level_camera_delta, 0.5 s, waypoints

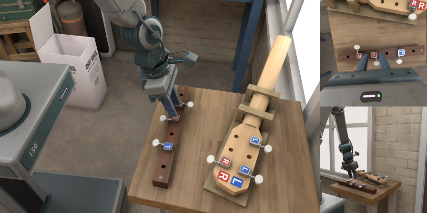R 21 505 466, 31 95 -8, -23 -1 -97, 34. Camera 588, -2 73 68, 100 3 0

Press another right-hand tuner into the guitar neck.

R500513500500500500500
